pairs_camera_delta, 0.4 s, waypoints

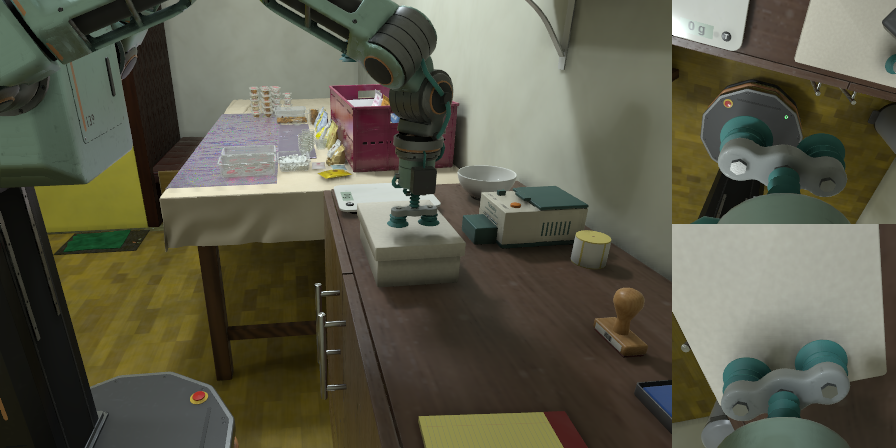R 118 -1 714, 1 92 38, 99 -5 10, 40. L 24 -273 779, 1 92 39, 10 38 -92, 40. Camera 368, -2 -92 -39

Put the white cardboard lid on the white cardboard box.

R: position x=-44 y=-56 z=-30 rotation rx=+0.0 ry=-0.1 rz=+0.0 | L: position x=-1 y=+0 z=+0 rotation rx=+0.0 ry=+0.0 rz=-0.1
